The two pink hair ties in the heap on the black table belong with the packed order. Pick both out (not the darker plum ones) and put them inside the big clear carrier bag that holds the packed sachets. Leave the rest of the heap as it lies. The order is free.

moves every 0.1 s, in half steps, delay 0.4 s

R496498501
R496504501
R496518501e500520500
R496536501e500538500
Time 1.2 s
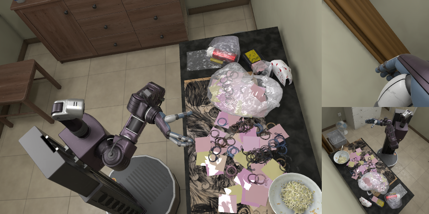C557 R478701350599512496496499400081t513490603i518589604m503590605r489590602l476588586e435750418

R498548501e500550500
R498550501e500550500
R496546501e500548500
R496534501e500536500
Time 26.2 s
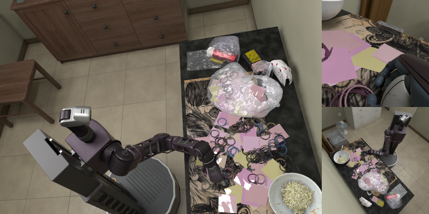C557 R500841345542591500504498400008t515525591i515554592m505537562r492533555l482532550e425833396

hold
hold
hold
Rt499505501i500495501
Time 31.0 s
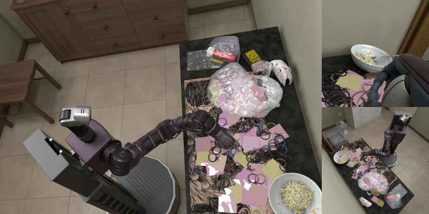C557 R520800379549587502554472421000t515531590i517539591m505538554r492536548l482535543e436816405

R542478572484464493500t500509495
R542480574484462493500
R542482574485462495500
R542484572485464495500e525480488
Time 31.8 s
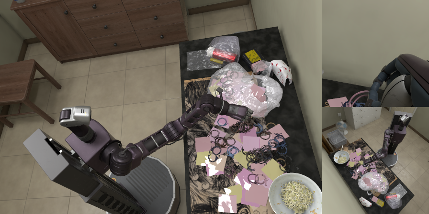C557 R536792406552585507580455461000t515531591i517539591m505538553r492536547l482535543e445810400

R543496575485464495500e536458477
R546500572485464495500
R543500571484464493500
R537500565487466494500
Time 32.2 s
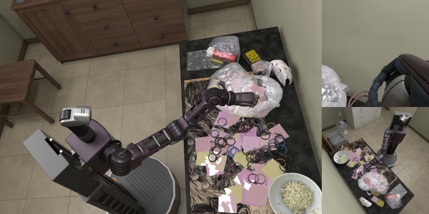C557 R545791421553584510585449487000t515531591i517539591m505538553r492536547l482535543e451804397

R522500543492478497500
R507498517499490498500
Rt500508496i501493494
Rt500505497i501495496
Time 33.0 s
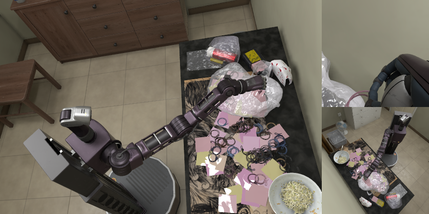C557 R555792438552584515582446517000t515531591i517539591m505538553r492536547l482535543e457789395

hold
Rm500500501
hold
Rl501500500
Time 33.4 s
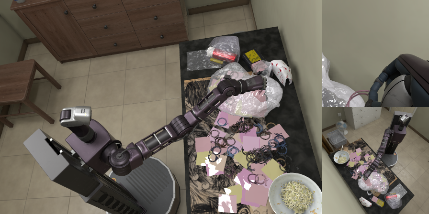C557 R555791438552584515582446517000t515531591i516540591m505537554r492536548l482535544e457790395

hold
hold
hold
hold
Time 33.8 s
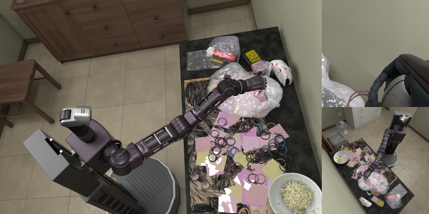C557 R555791438552584515582446517000t515531591i516540591m506537554r492536548l482534544e457790395

hold
hold
R500530504498500501500
R502564510499500503500
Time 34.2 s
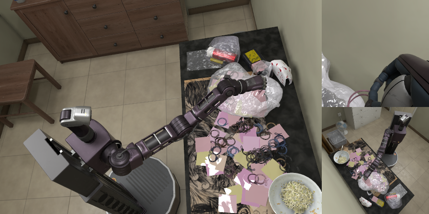C557 R555791438552584515582446517000t515531591i516540591m506537554r492536548l482534544e457790395

R503590512498500505500
R501594508499500507500
R499580503
R498562501499498503500t500504498r500499501
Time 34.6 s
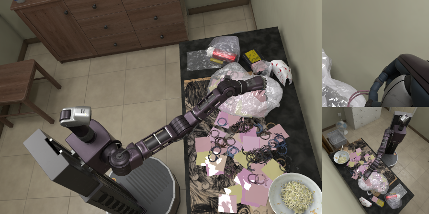C557 R555797438552584514583446517000t515531591i516540591m506537554r492536548l482534544e457791395

R496538500t499501499i500501499m500500502l500500501
R496518500t499495500i499511500m500498504r500497503l500500503
Rt499490500i498517500m500499507r500499505l500499503
Ri498516501l501498503
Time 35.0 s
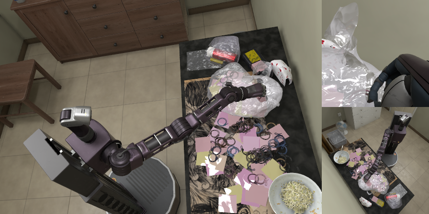C557 R555814440549586514584450518000t515531591i516540591m506537554r492536548l482534544e457794394

Rt500493500r500500503l500498503
Rt500496500i499505500m500501502
Rr500500502
Rl500501501
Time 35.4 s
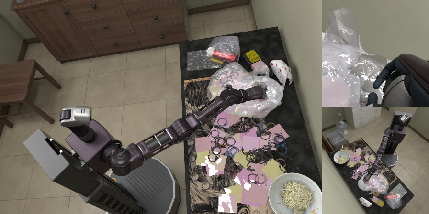C557 R555817440548586514584450519009t514524590i515554591m506536560r492534553l482533547e457795394

hold
hold
hold
Rt500503499i500497499m500500499r500500499
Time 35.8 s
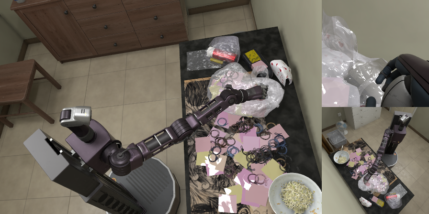C557 R555816440548586514584450519015t514520590i514559591m506537562r492534555l482532550e457795394

Rt500507498i501493498m500500497r500500497l500500498
Rt500509497i501492497l501500498
Rt501506498i501494498m500500497
Rt500502500i500498500m500500497r500500498l501501498
Rt500499502i499501502r500500498l500500498
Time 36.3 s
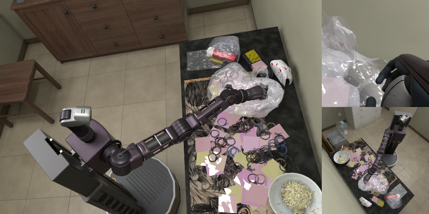C557 R555816440548586514584450519009t514524589i515555590m506537561r492534554l482533549e457795394

Rm500500497r499500498
Ri500501501r499501498l500500498
Ri500499500m500500499l500501499
Rm500500501r500501500
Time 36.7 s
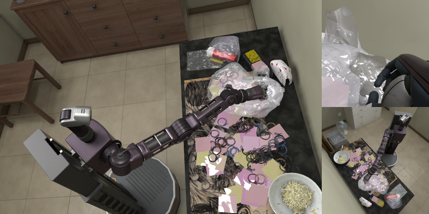C557 R555816440548586514584450519004t514528589i515552590m506537557r492534551l482533546e457795394

Rm500500502r500500502l500500501
Ri500500501m500500503l500499502
Rr500500502
Rm500500502r500500502l500500502
Rm500500502
hold
Rr500500501
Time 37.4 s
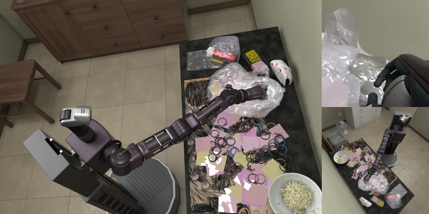C557 R555816440548586514584450519005t514527590i515552591m506537559r492534552l482533547e457795394

Rl501499501
Rm500500501
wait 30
R497462497
R497424493500502500500r500500501
R493398481504506500500t500500501i500501500m500500501l500500501
R487400468507512501500t500499501
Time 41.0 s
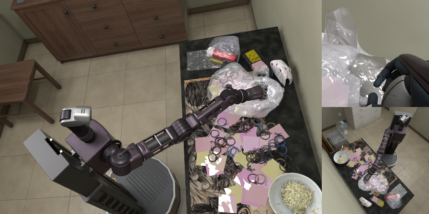C557 R555816440548586514584450519005t514527590i515552591m506537561r492534554l482533549e457795394

R481422454510522503500r500500501
R478444440512532504500
R476468428517538504500
R475480422517538504500
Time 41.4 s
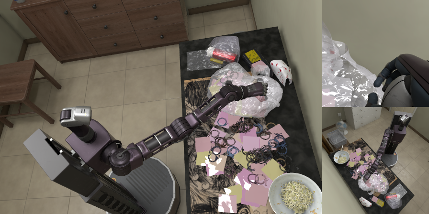C557 R555802437549586514585450516005t514527590i515552591m506537561r492534555l482533550e457793394

R474494420517538504500
R474500418517538504500
R473506421517540504500
R474508420514540503500
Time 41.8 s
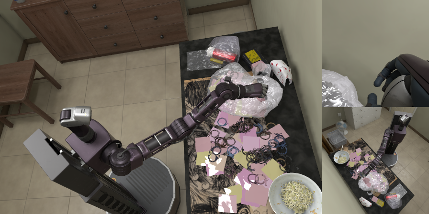C557 R550792423549586511587452489006t514526591i515552591m506537562r492534555l482533550e455798394

R474512420514540503500
R474514420515538505500e489520500
R474518420517538504500e484512513
R475522422517538504500e479506523
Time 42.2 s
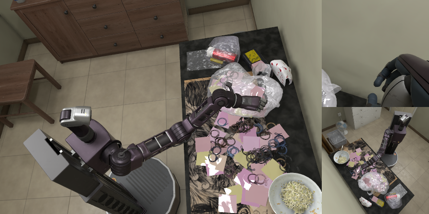C557 R546792406549587509582457461006t514526591i515552591m506537562r492534555l482533550e453805393

R476528423517540504500e481500527
R477530425515540505500e483496526
R477534425515540505500e484492526
R477536425515540505500e487488522
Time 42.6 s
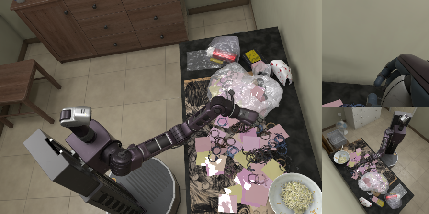C557 R542795392549587507572464440006t514526591i515552591m506537562r492534555l482533550e450808395

R476540430516538502500e491486521
R479542431516538502500e497490510
R478548434515538505500e504496499
R480548435515538505500e507494495
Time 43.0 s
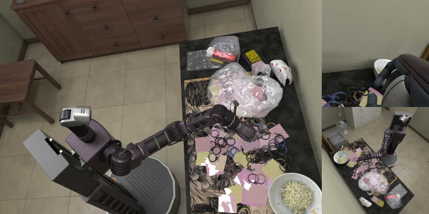C557 R537803375547588504551476418006t514526591i515553591m506537562r492534555l482533550e447807400

R479550437515538505500e510496492
R480552439517538504500e514494488
R481554441517538504500e514492488
R483550447514534503500e515486490
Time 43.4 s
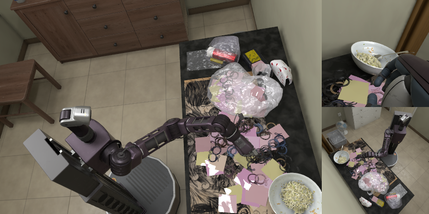C557 R534811363545589502532486406006t514526591i515553591m506537562r492534555l482533550e447805401

R487532468508522503500
R493512488503510501500
hold
hold
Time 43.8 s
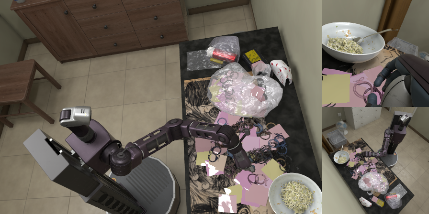C557 R530823350543590501504499400006t514526591i515553591m506537562r492534555l482533550e449804399

hold
R521514498
R540530497
R545546495
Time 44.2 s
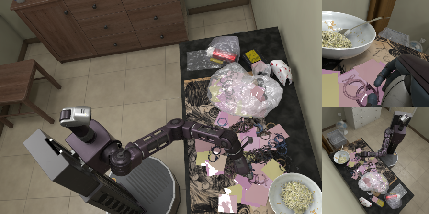C557 R530825348542591500499500400006t514526591i515553591m506537562r492534555l482533550e450804398

R537548496
R523544497
R511536500
R502526499
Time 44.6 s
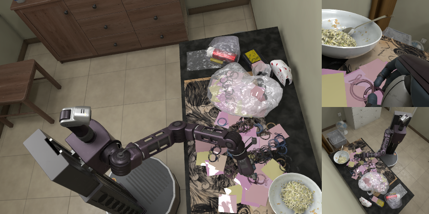C557 R537832347542591500499500400006t514526591i515553591m506537562r492534555l482533550e453804393

R498518501
R498508501
R498502501
hold
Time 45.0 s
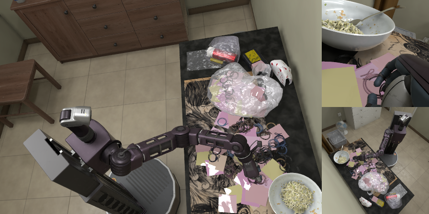C557 R539839347542591500499500400006t514526591i515553591m506537562r492534555l482533550e455807389

Rt500505500i500495500
hold
hold
Rt500503500i500495500
Rt500502500i500495500
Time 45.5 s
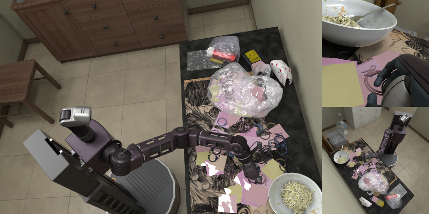C557 R539840347542591500499500400006t514526591i515552591m506537562r492534555l482533550e455807389

Rt500503500
Rt500504500i501495499
Rt500505500i501495499
Rt500505499i501495498
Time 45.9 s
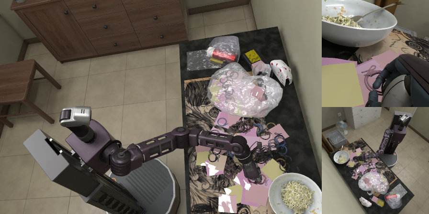C557 R539840347542591500499500400000t514532591i516546592m506537562r492534555l482533550e455807389

Rt500502498i500498498
Rt501506496i501495496r500500499l500500499
Rt502509494i502492494m500500497r500500497l500500498
Rt502511494i502490494l501500498
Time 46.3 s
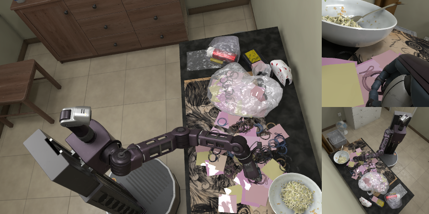C557 R539840347542591500499500400000t514533592i516544593m506537562r492534555l482533550e455807389

R497492499l501500498
R498484501m500500497r500500498l501501498
R498474501r500500498
R498468501m500500497r500500498l500500498
R497460499m500500497r500500498l500500498
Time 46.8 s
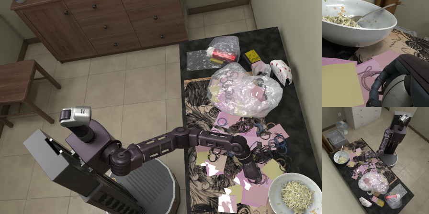C557 R539840347542591500499500400000t514534591i516543592m506537559r492534553l482533548e455807389

R497454499r500500498
R497466499m500500498r500500498l500500498
Rm500500498r500501498l500501498
Rm500501498
